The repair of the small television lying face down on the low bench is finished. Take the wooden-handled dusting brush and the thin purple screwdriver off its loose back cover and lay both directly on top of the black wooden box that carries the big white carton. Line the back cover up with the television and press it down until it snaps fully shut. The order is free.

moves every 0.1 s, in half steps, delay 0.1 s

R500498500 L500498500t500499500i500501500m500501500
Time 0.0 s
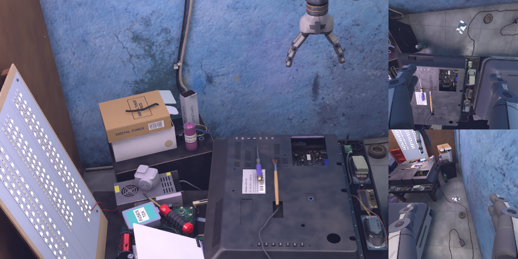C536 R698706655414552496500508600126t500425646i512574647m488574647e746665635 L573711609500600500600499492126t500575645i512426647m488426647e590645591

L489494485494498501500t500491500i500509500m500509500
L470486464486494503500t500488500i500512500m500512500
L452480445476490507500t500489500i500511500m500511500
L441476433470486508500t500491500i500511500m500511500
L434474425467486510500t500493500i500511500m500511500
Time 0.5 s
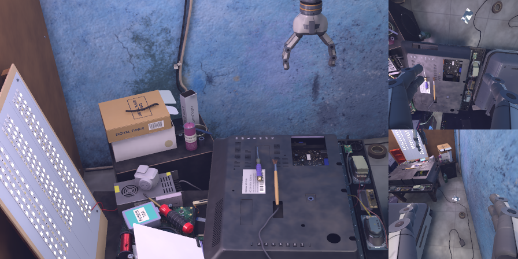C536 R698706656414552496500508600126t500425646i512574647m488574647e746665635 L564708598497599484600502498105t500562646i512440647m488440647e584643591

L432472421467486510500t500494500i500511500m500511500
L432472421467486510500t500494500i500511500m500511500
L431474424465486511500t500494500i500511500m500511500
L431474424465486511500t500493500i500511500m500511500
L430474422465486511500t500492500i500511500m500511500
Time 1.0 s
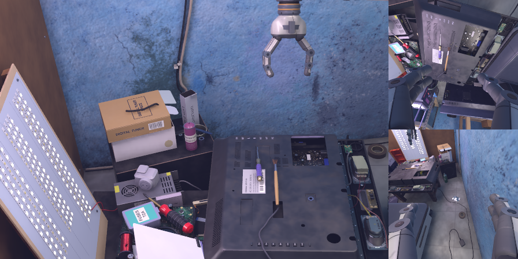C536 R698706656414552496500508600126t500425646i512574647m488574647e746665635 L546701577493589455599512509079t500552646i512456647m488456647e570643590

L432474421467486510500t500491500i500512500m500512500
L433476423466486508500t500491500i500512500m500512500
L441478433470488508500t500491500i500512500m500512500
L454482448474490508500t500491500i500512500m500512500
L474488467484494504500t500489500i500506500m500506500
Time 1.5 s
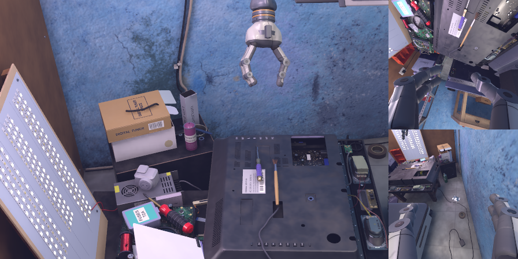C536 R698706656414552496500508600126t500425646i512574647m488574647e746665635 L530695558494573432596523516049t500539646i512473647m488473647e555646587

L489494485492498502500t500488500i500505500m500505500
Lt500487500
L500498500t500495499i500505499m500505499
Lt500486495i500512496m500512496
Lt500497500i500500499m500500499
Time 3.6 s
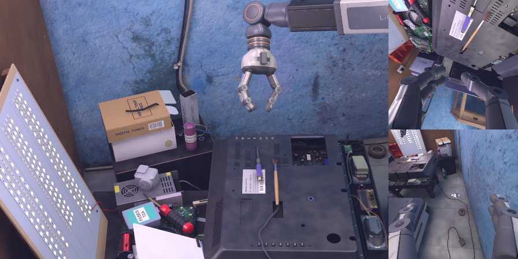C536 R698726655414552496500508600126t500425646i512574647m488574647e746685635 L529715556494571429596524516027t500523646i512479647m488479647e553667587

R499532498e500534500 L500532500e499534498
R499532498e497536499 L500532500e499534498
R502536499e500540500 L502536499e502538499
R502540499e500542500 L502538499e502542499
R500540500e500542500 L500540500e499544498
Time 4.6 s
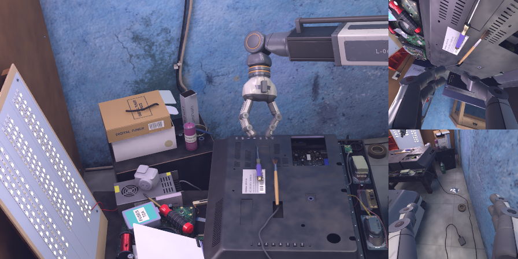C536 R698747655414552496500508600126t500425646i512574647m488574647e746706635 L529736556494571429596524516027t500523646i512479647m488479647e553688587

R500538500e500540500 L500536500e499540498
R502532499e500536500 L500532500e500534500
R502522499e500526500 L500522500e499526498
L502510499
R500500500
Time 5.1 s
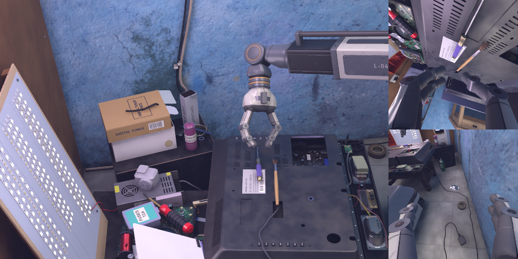C536 R698754655414552496500508600126t500425646i512574647m488574647e746713635 L528743556494571429596524516027t500523646i512479647m488479647e554696587

hold
hold
hold
L498520492500496500500
L498542485501494502500
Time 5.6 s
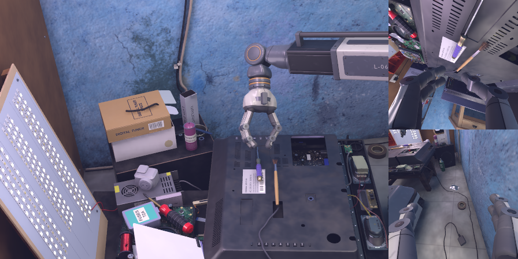C536 R698754655414552496500508600126t500425646i512574647m488574647e746713635 L528745556495571429595524517027t500523646i512479647m488479647e553697587

L496552481501492502500
L496550481502494499500
L498538488502496499500
L500526493
L501518497500498500500
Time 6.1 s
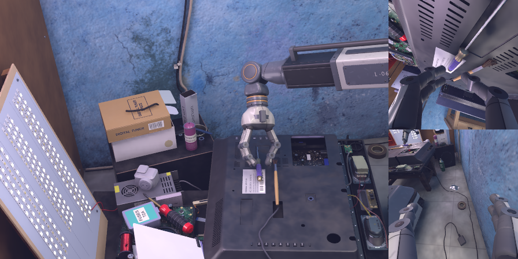C536 R698754655414552496500508600126t500425646i512574647m488574647e746713635 L528756552498571430595524522027t500523646i512479647m488479647e551706584

L501518497
L501518497
L500518500
L500510500
hold
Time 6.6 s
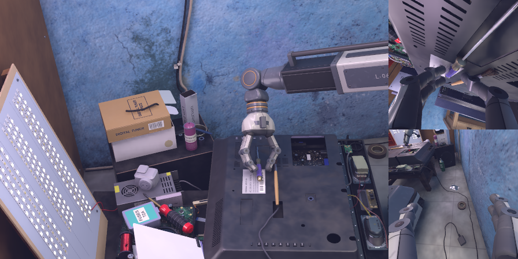C536 R698754655414552496500508600126t500425646i512574647m488574647e746713635 L528760552499570429595524522026t500522645i512479647m488479647e550709584

Lt500502501
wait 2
Lt500503501
L498504501t500498501i500505500m500505500
Lt500497501
Lt500496501i500506500m500506500
Lt500495500i500506500m500506500
Lt500494500i500506500m500506500
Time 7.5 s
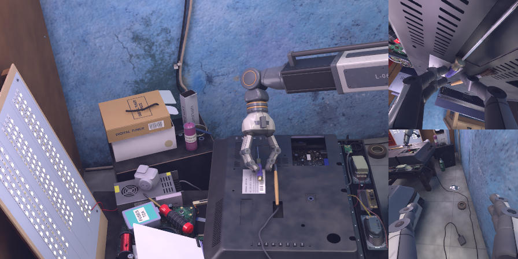C536 R698754655414552496500508600126t500425646i512574647m488574647e746713635 L528760552500571429595523523019t500520646i512483647m488484647e550709584

Lt500494500i500506500m500506500
Lt500495500i500506500m500506500
L499502498501500502500t500495500i500506500m500506500
Lt500500499i500501500m500506500
Lt500496498i500504498m500502498
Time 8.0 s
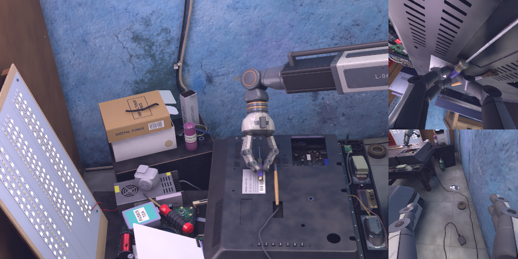C536 R698754655414552496500508600126t500425646i512574647m488574647e746713635 L528760552499571429594524523007t500514646i512488648m488492647e550709584

Lt500489495i500508496m500505496
Lt500483493i500512495m500509495
Lt500483492i500514494m500509496
L500502500t500486493m500507497
Lt500487494
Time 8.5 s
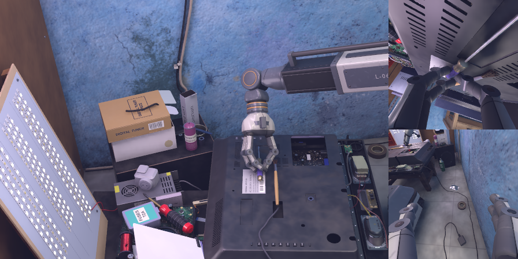C536 R698754655414552496500508600126t500425646i512574647m488574647e746713635 L528760552498571429594525523000t500510644i512488647m488500643e550709584

hold
Lm500502499
hold
L500498500
L500494500
L500486500i500517493
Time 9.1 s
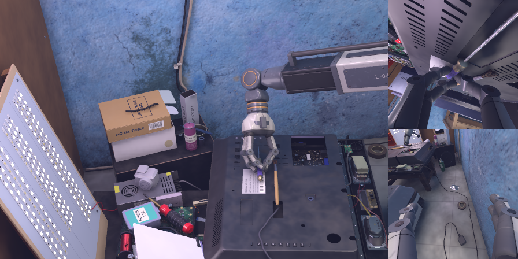C536 R698754655414552496500508600126t500425646i512574647m488574647e746714635 L528760552499571429594524523000t500510644i512487647m488501642e550709584

L499480498t500493497i500513495m500499501
L499470498t500497499i500510496m500496502
L500466500
L502476499
L500490500t500495498
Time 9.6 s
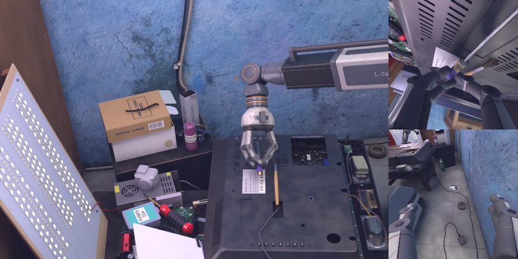C536 R698754655414552496500508600126t500425646i512574647m488574647e746713635 L528754552499571430594524523002t500512645i512487647m488498644e550704584

L500496500
hold
L498496501500502500500
L486486508502510503500
L475474517507518508500
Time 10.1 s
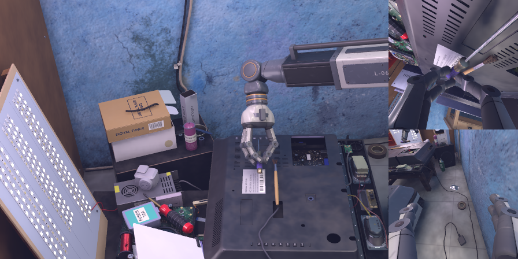C536 R698754655414552496500508600126t500425646i512574647m488574647e746713635 L526753553496571430595525520002t500512645i512488647m488497644e551703584

L465468523510526510500
L458466527511530512500
L454472529512532514500
L452480530512534514500
L451490528512534514500
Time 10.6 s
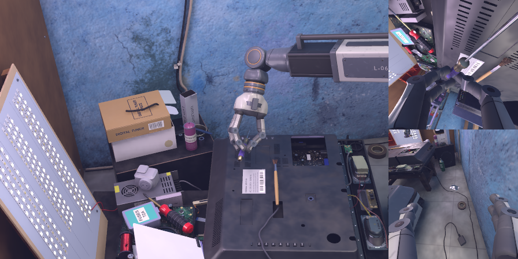C536 R698754655414552496500508600126t500425646i512574647m488574647e746713635 L515746560471576442594534498002t500512645i512488647m488497644e554695583

L453498527512534514500i500510496
L453500527512532514500t500492497i500511496m500501500
L453502527512532514500t500491496i500513495m500503499
L453502527512534514500t500492497i500511496m500501500
L455502526512534514500t500491496i500513495m500502499
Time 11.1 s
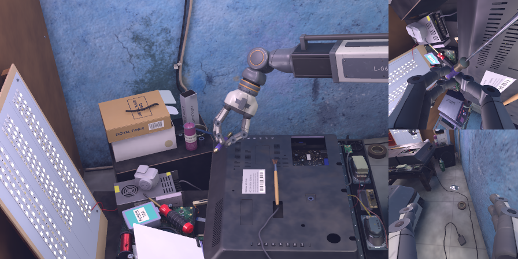C536 R698754655414552496500508600126t500425646i512574647m488574647e746713635 L501747568448577463585546475001t500511645i512488647m488499644e555695579

L456502528512534514500t500490496i500514495m500502499
L453502527511532512500t500488495i500515494m500503498
L453502527511532512500t500487494i500517493m500504498
L451502528512534514500
L452502525512534514500t500487494
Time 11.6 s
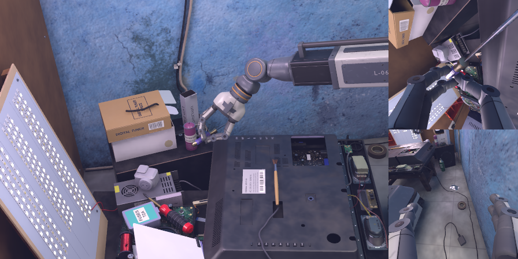C536 R698754655414552496500508600126t500425646i512574647m488574647e746713635 L488748576432572489569558457000t500511645i512488647m488501642e553698573

L452504525514534513500m500503499
L448510525514532513500
L441518527512532514500
L434532529512532514500
L425546527511530512500
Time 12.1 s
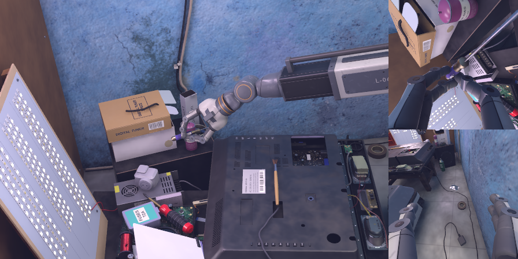C536 R698754655414552496500508600126t500425646i512574647m488574647e746713635 L473752584425564519547571447000t500511645i512488647m488502643e542707566

L422558524509526511500
L423562523508524509500
L439552519507520508500i500518492
L456538516506514506500
L477518508t500490496i500516493m500501500
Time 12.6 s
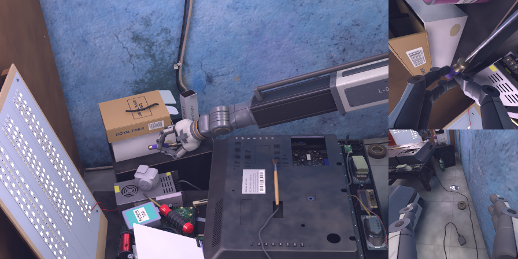C536 R698754655414552496500508600126t500425646i512574647m488574647e746713635 L455766590426556537531578445000t500511645i512488647m488502643e524724562

L492504502501504502500t500494498i500513495m500497501
Lt500496499i500512496m500496502
hold
L499500503i500511496
L492512509500498500500t500494497
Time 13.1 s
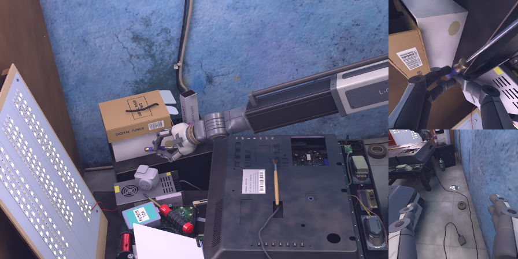C536 R698754655414552496500508600126t500425646i512574647m488574647e746713635 L454767590426555539529578445002t500513646i512489647m488498644e522725562

L483526514
L477532516500498500500
L477528513500498500500
L483522510
L488516507
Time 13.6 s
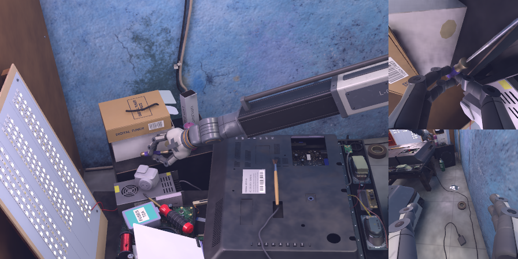C536 R698754655414552496500508600126t500425646i512574647m488574647e746713635 L449775594425555537530578445002t500513646i512489647m488498645e517732566

L491512505
L493510504
hold
L498500501
hold
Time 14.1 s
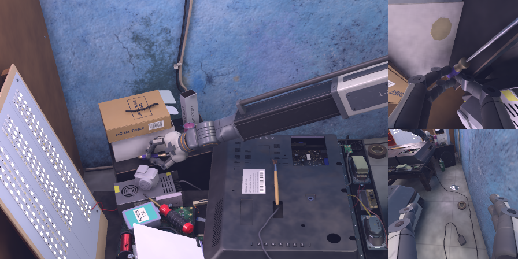C536 R698754655414552496500508600126t500425646i512574647m488574647e746713635 L447778595425555537530578445002t500513646i512489647m488498645e515734567

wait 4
L501494497
hold
hold
L500496500
hold
Lt500497499i500505498
Lt500501500i500501500
Lt500502500i500498500m500498500
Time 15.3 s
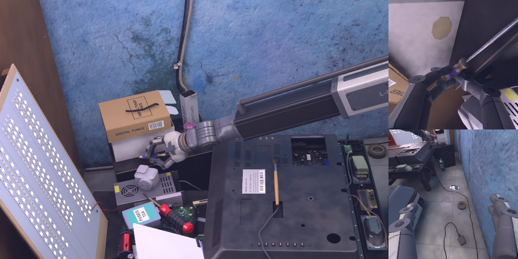C536 R698754655414552496500508600126t500425646i512574647m488574647e746713635 L447778595425555537530578445003t500514646i512488647m488498645e515734567

Lt500502500i500497500m500497500
Lt500503499i500496499m500495500
Lt500505500i500495500m500490501
Lt500503500m500489502
Li500498500
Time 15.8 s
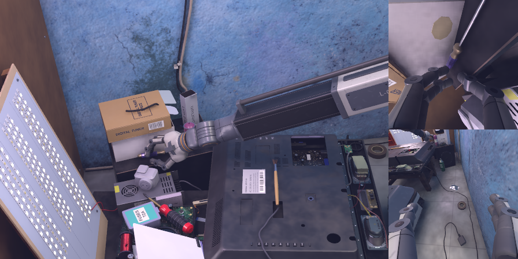C536 R698754655414552496500508600126t500425646i512574647m488574647e746713635 L447777595425555537530578445014t500517645i512483647m488489645e515734567

Lm500495501
Lm500497500
L505490497t500502500m500498500
L515476494
L525462488
L537452481
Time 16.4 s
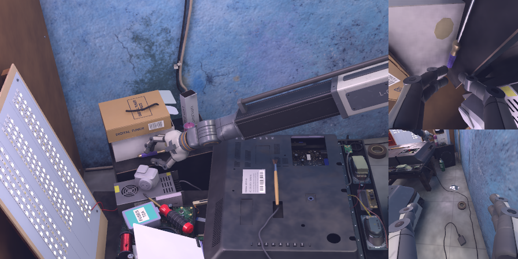C536 R698754655414552496500508600126t500425646i512574647m488574647e746713635 L449775594425555537530578445018t500519645i512483647m488483646e518730565

L550444474499498498500
L563436466498492497500t500499500
L573436463496486493500
L578442460491482489500
L579444457490478487500
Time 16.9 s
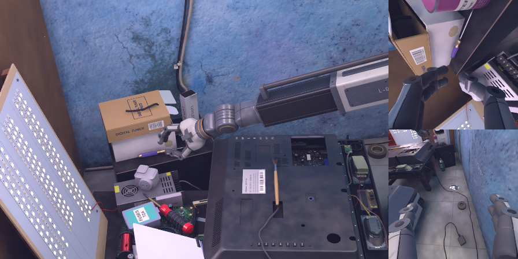C536 R698754655414552496500508600126t500425646i512574647m488574647e746713635 L465760586425559531537575445018t500518645i512483647m488483646e536714561

L578446455490476487500
L569452460490478487500
L555462466491482489500
L534476478494488494500
L516488491
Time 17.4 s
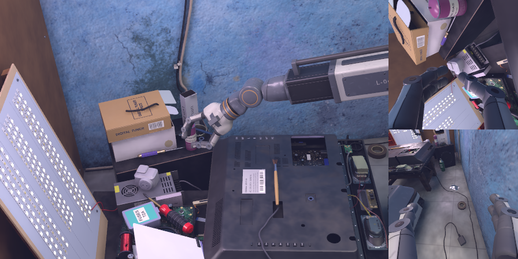C536 R698754655414552496500508600126t500425646i512574647m488574647e746713635 L483749575428569512554566448018t500518645i512483647m488483646e551701561

hold
hold
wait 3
L501500502
hold
hold
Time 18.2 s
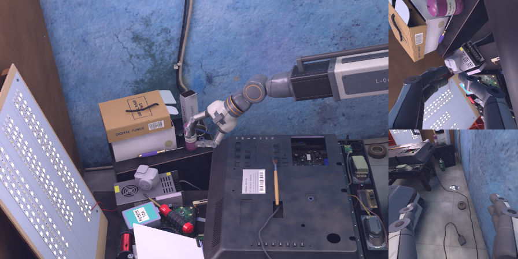C536 R698754655414552496500508600126t500425646i512574647m488574647e746713635 L484749574428569510555565448018t500518645i512483647m488483646e551701561

hold
Lt500503502i500497501m500497502
Lt500517505i500484504m500483505
Lt500537505i500467504m500467504
Lt500546501i500453500m500452500
Lt500540496i500461497m500461497
Lt500523495i500472495m500472495
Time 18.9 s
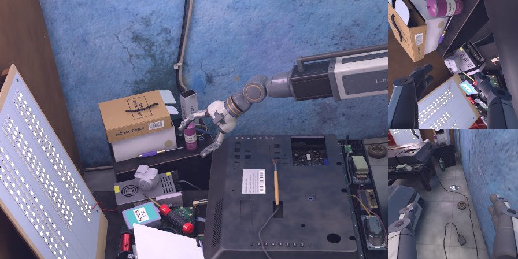C536 R698754655414552496500508600126t500425646i512574647m488574647e746713635 L484749574428569510555565448106t500563650i512440650m488439650e551701561

Lt500512496
hold
hold
hold
L516492491499492494500t500492500i500508500m500508500
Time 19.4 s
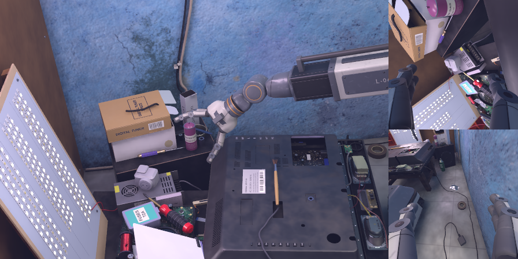C536 R698754655414552496500508600126t500425646i512574647m488574647e746713635 L484749574428569510555565448126t500575646i512426647m488427647e551701561

L534486483494482490500t500488500i500512500m500512500
L546482476492474486500t500489500m500511500
L552480470491468484500t500492499i500510499m500510499
L557482467489466485500t500494499i500510499m500510499
L560484468488468484500t500494500i500511500m500511500
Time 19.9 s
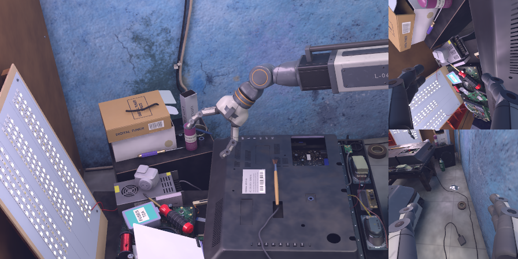C536 R698754655414552496500508600126t500425646i512574647m488574647e746713635 L496746567437577489573554459100t500560646i512443647m488443647e558694566

L560488468490468483500t500494500i500512500m500512500
L559494466490468483500t500493500i500512497m500512497
L561496465488468484500t500492500i500512493m500512493
L562498464488466484500t500492500i500513487m500513487
L562500464490466483500t500492498i500512487m500512487
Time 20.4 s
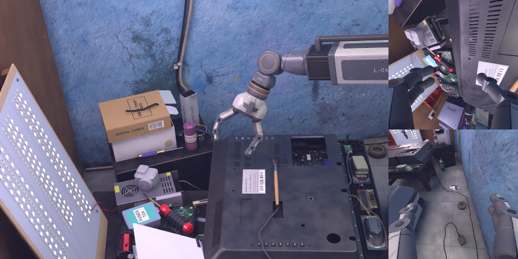C536 R698754655414552496500508600126t500425646i512574647m488574647e746713635 L513744558456583466590539479070t500550646i512462640m488462640e563690569

L562502464490468483500t500491495i500511491m500510491
L562502464490468483500t500491491i500510496m500510496
L564502463488468484500t500490488i500509499m500509499
L564502463488468484500t500489488i500506499m500506499
L560502463490468483500t500490492i500506499m500506499
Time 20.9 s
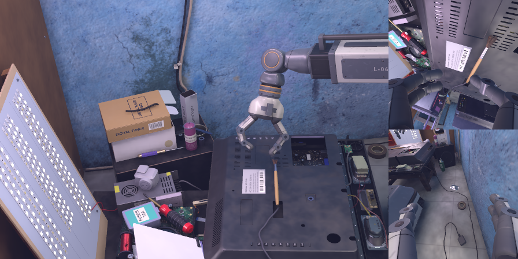C536 R698754655414552496500508600126t500425646i512574647m488574647e746713635 L530745548481584449597525503040t500534633i512477631m488477631e565690570

L549500469492472486500t500493496i500505499m500505499
L535500477494480490500t500494499i500504500m500504500
L521498488496490493500t500495500
Lt500493500
hold
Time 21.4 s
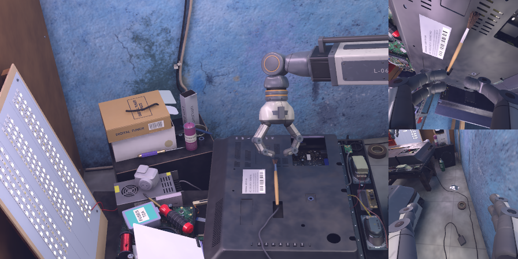C536 R698754655414552496500508600126t500425646i512574647m488574647e746713635 L539745543496582443597517517025t500524629i512482631m488482631e564691568

Lt500495500
L499502498t500498499i500503499m500503499
L500520493i500502499m500502499
L499540487t500496498i500504498m500504498
L500550484t500499501i500499501m500499501
